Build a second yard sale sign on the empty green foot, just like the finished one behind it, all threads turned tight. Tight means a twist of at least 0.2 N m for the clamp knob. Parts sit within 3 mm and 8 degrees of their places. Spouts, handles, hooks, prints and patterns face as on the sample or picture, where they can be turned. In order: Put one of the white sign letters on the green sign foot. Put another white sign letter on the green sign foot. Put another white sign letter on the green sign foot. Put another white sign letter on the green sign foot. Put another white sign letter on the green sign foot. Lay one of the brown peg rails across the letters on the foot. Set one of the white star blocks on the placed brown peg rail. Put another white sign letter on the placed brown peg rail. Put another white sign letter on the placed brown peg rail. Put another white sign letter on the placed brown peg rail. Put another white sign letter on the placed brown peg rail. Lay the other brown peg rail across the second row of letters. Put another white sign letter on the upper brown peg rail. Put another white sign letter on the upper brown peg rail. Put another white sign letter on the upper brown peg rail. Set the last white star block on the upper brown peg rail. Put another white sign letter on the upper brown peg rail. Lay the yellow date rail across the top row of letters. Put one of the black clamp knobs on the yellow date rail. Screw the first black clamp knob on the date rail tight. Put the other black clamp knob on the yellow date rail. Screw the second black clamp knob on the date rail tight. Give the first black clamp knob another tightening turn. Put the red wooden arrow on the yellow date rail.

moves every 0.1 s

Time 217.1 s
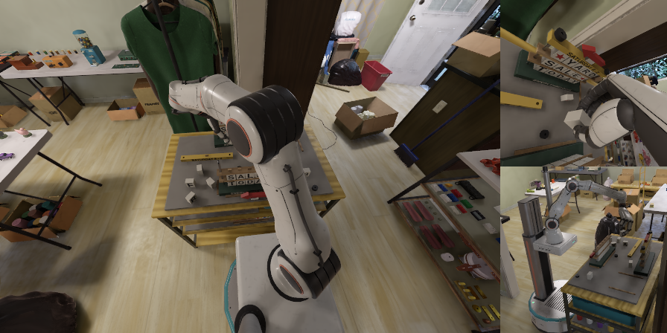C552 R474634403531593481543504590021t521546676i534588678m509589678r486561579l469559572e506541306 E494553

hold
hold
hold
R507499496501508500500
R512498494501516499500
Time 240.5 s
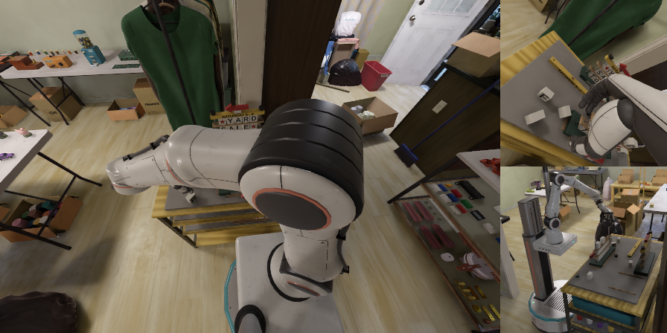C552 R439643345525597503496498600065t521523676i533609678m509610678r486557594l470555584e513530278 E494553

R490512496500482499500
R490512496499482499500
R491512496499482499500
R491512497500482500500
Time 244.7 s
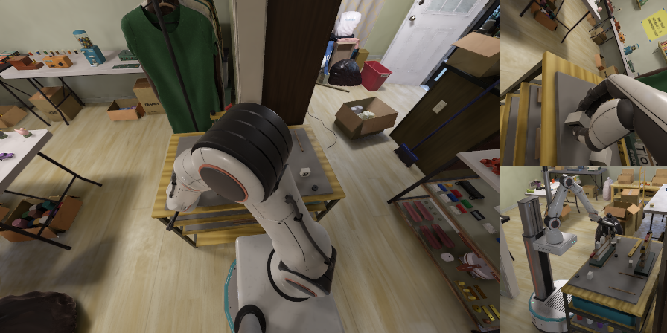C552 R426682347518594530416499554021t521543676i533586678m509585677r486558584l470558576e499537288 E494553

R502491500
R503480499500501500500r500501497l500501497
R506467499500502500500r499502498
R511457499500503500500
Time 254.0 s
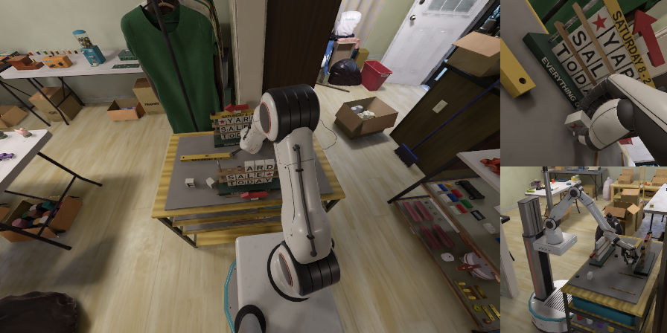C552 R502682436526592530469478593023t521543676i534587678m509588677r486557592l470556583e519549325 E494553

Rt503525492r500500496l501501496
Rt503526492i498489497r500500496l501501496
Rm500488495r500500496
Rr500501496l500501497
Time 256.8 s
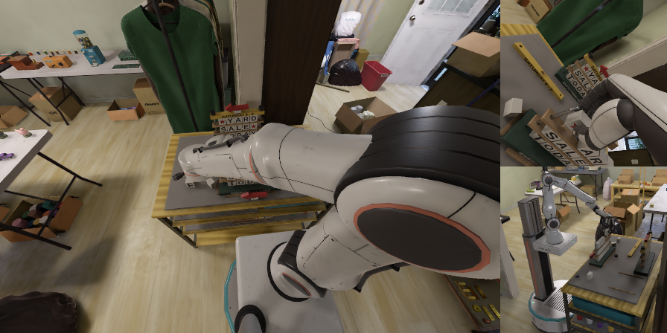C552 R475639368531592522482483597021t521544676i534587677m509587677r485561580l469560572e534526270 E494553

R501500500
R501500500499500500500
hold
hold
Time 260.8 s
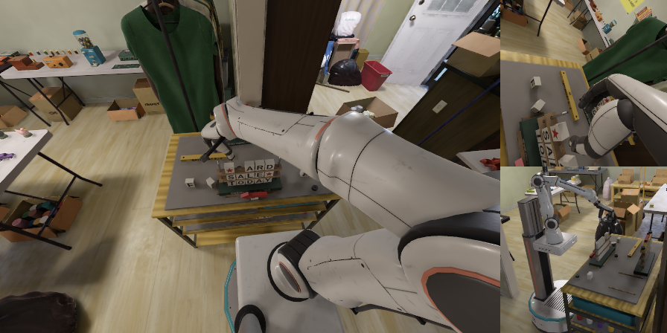C552 R472624368514598515427500568065t521523676i534609678m509610678r486557593l470556585e544528256 E494553

R493505511497483501500
R492506511497483501500
R492507510496483501500
R492508509496482502500
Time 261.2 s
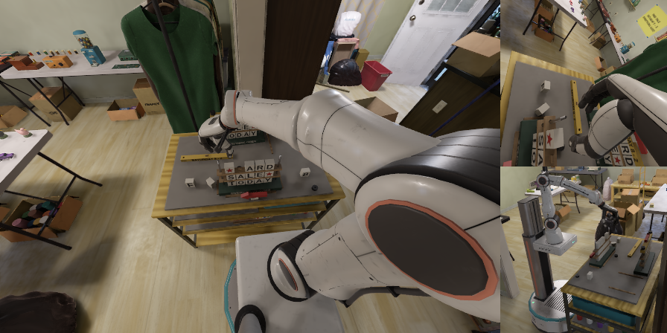C552 R468626372510598514411502546065t521523676i534609678m509610678r486557593l470556585e538526265 E494553

R491509508497482502500
R492510507497483502500
R492510506497483502500
R492510505496482502500
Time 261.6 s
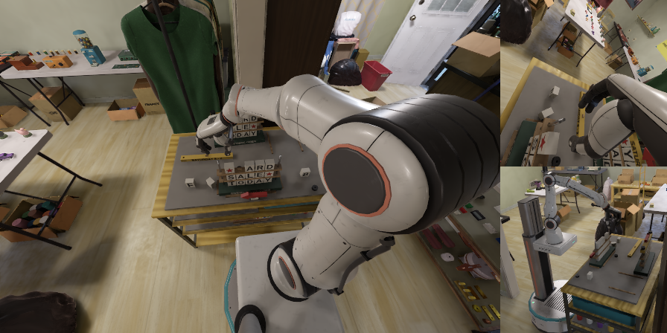C552 R463630375504599512402502521065t521523676i534609678m509610678r486557593l470556585e532527277 E494553

R492511503496482501500
R492512502496482501500
R492512500496482501500
R492512500496483501500
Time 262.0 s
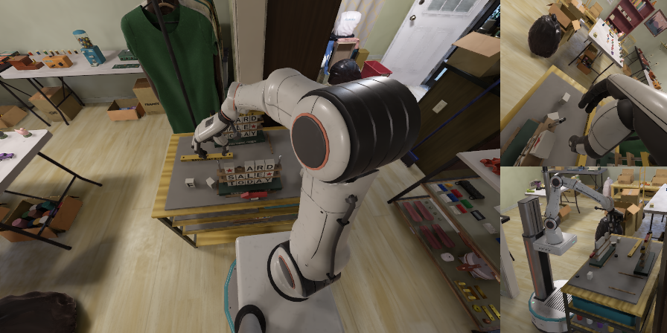C552 R459635376501600507400501493065t521523676i534609678m509610678r486557593l470556585e527529290 E494553

R492512499496483500500
R492513498496483500500
R491515497496483500500
R491516497496483500500
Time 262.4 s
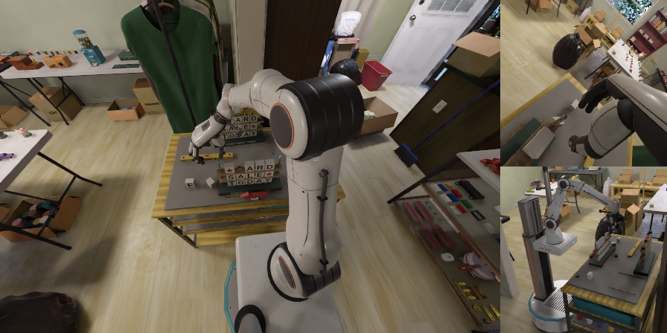C552 R455642375500600502406501467065t521523676i534609678m509610678r486557593l470556585e522534302 E494553

R490518496496482499500
R490519496496483499500
R490522495496483498500
R490525495497483498500
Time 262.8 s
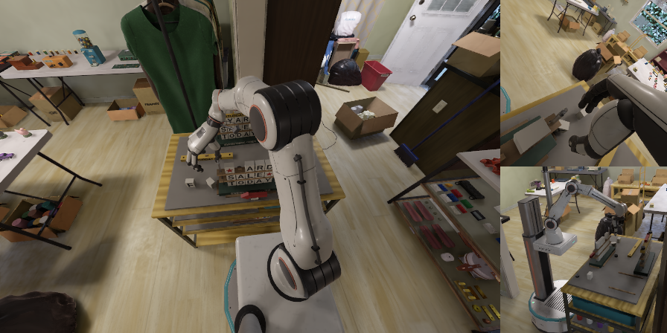C552 R450651373503600497418500443065t521523676i534609678m509610678r486557593l470556585e514542314 E494553

R490530494497483498500
R491533493497485498500
R494529495498490499500
R498522496499495500500
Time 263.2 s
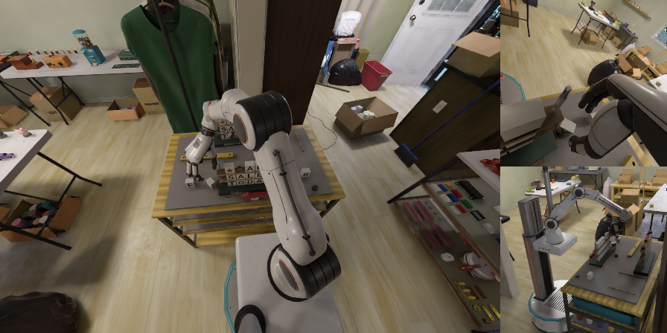C552 R447664371506600494431500428065t521523676i534609678m509610678r486557593l470556585e506552323 E494553

R501512498500498500500
hold
hold
hold
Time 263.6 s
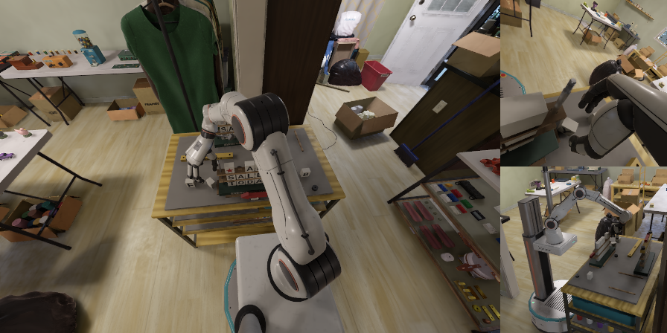C552 R447667371507600494431500427065t521523676i534609678m509610678r486557593l470556585e505553324 E494553

R501507498501500500500t500503500i500499500m500499500
R502515497t500508500i500494500m500493500
R502524496t500512500i500489500m500488500
R503528496t500511500i500489500m500488500
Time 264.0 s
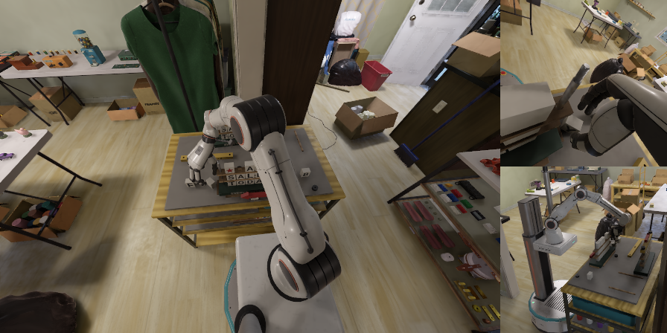C552 R447675370507600494431501427048t521532676i534601678m509601678r486557593l470556585e504555326 E494553

R503526496t500510500i500489500m500488500
R502518498501501501500t500509500i500489500m500488500
R501508499t500509500i500489500m500489500
Rt500509500i500496500m500495500
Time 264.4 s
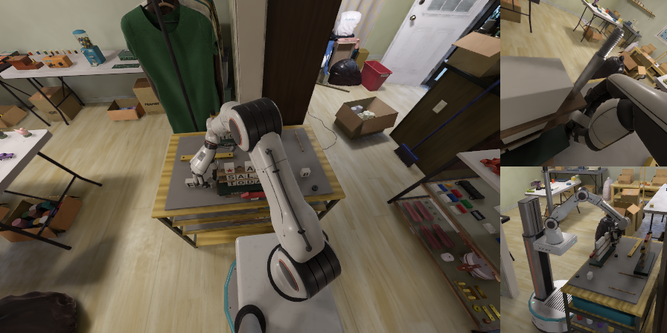C552 R447682369506600495431501428025t521542677i534589678m509587678r486557593l470556585e503558328 E494553

Rt500499500i500496500m499500500
R501499499t501507498i499497499m499496498r500500499l500500499
Rt502516494i498491497m499490495r500500496l501500496
Rt503526491i498489496m499487494
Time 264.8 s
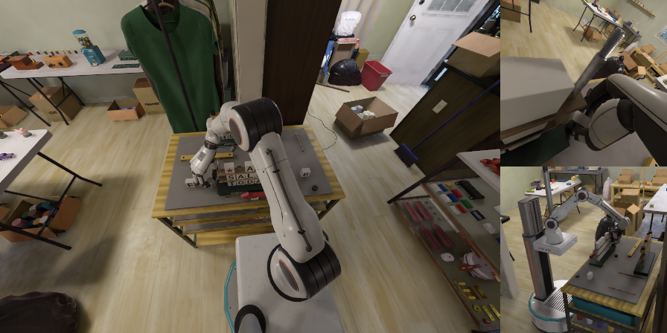C552 R447682369506600495431501428022t521544676i533588678m509586677r486557591l470556582e503558328 E494553

Ri498488496r500500496l501501496
Rt502525492m500487495r500500496l501501496
Ri498487496r500501496
Rr500501496l501501497
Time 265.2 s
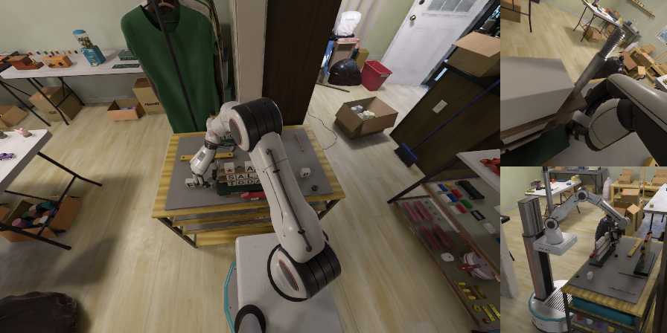C552 R447682369506600495431500428021t522544676i533587677m509586677r486557586l470557578e503558328 E494553

Rr500501496l500501497
hold
Ri498488496r500501496l500501497
R501494499
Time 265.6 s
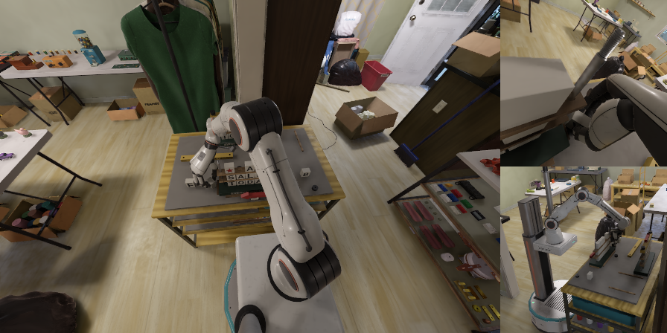C552 R447682369506600495431500428021t522544676i533587678m509586677r486558582l470558574e503558328 E494553

R500485499500501500500r499501497l500501497
R499471500500503500500r499502498
R497459500500507500500
R496450501500511500500
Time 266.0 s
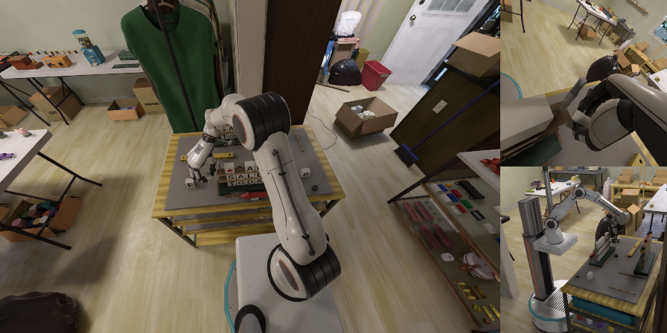C552 R447671369506600495427501432021t522544676i533587678m509586677r486559580l469559572e506552323 E494553

R496446500500513500500r500502499
R497446500500515500500
R500448501499517500500
R504451502499518500500
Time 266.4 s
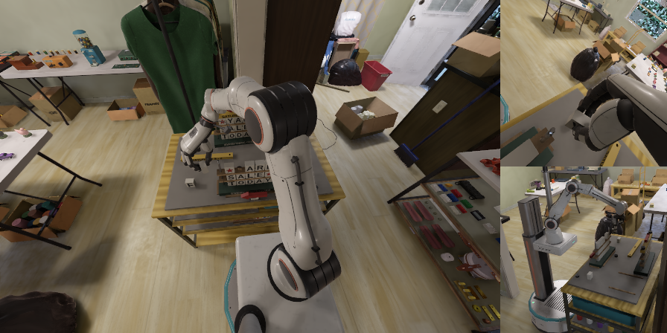C552 R445645370504600493412500453021t522544676i533587678m509586677r486561579l469559572e513542313 E494553

R507454501500518499500
R511461500500518499500
R515465500500518500500
R519470501500518500500
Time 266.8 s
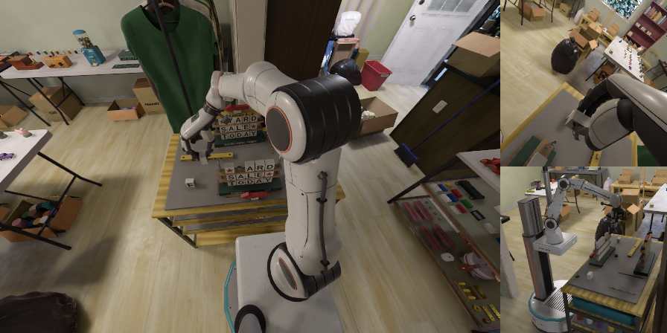C552 R449630370503600492403501476021t522544676i533587678m509586677r486561579l469559572e520534301 E494553

R521474501499518500500
R522478500499518500500
R522483500500518499500
R523486500500518499500
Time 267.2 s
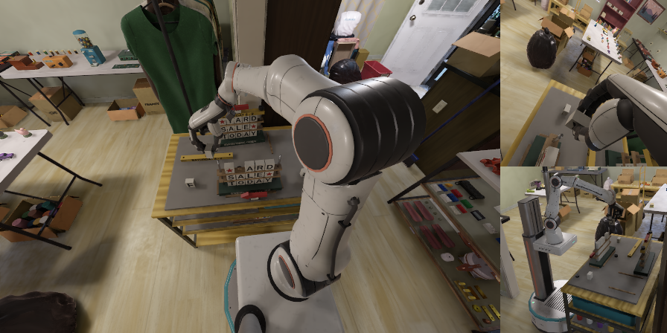C552 R458620371500600490400501505021t522544676i533587678m509586677r486561579l469559572e528529289 E494553

R522489500500518499500t501524492m499488495
R522492499500518499500
R521495499500518500500
R519498499501518500500
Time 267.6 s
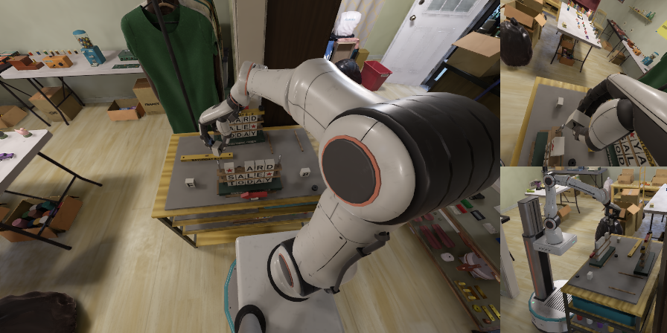C552 R468617371497599490407501536021t521544676i533587677m509586677r486561579l469559572e533527278 E494553

R517501498501518499500
R516503498501518499500
R515504498501518500500
R514505498501518500500
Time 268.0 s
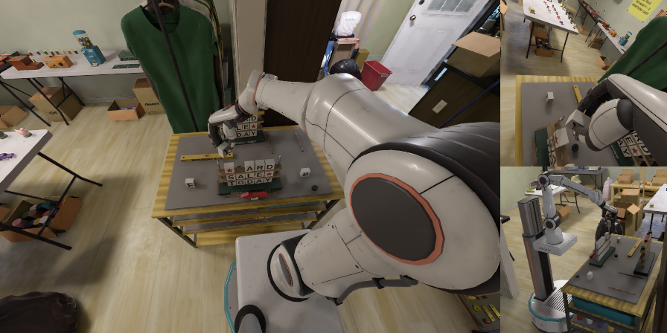C552 R474619371494599492420500560021t521544676i533587677m509586677r486561579l469559572e536526267 E494553

R513507498501518499500
R512508498501518499500
R512508497501518500500
R512507497501517500500
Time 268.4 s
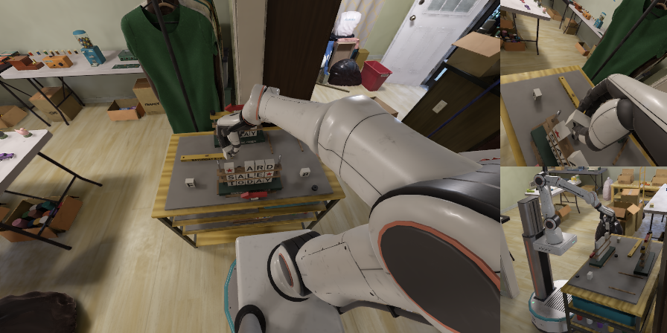C552 R479622370492599494437500578021t521544676i533587677m509586677r486561579l469559572e539527259 E494553

R512507498501518499500
R512507498501518499500
R511506498501518499500
R512507498501517499500
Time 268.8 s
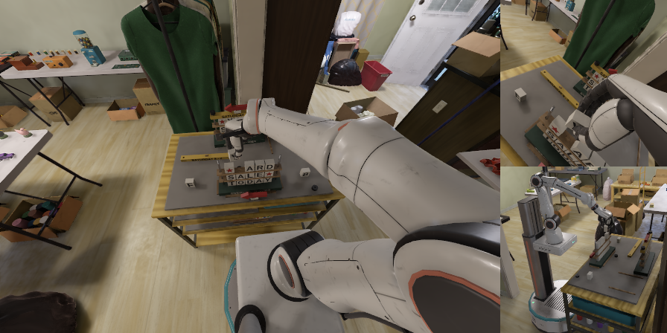C552 R484626370490599497465499594021t521544676i533587677m509586677r486561579l469559572e542528253 E494553

R512508498501517499500
R510510498501514499500
R507511499501510499500
R504509499500505499500
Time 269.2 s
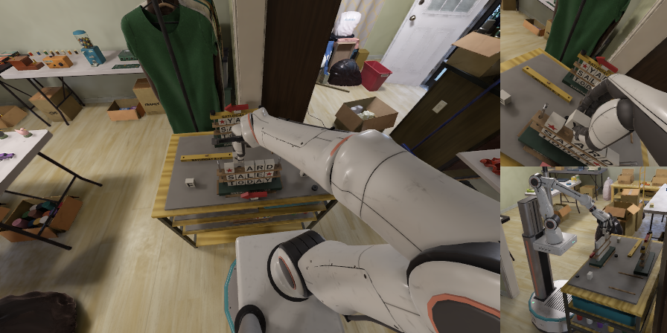C552 R488630369490599500484498599021t521544676i533587677m509586677r486561579l469559572e544529251 E494553

hold
R501501500
hold
hold
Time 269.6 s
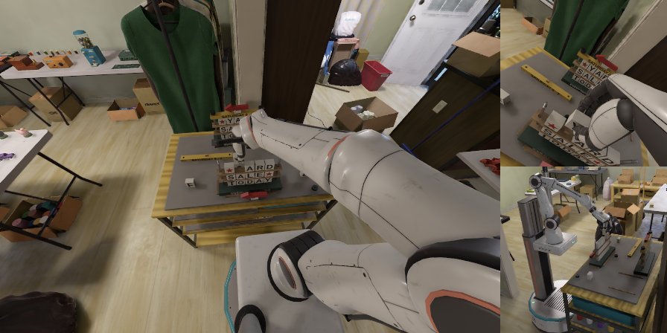C552 R488631369490600500484498599021t521544676i533587677m509586677r486561579l469559572e543528251 E494553

R502500499500502499500
R503503497500503499500
R502512497
R501521499
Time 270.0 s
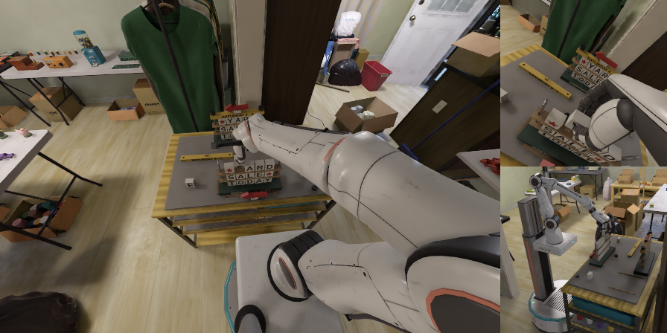C552 R489634369491600501486498599021t521544676i533587677m509586677r486561579l469559572e544528252 E494553

R501526500
R501525499
R501517499
R501510499
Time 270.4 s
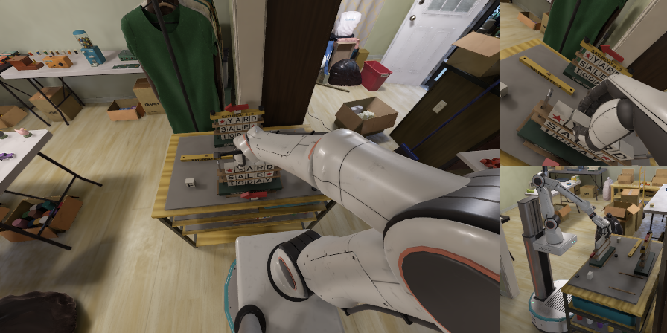C552 R489644369491600500486498599021t521544676i533587677m509586677r486561579l469559572e541527257 E494553

R501507500
R501508499
hold
R501501499
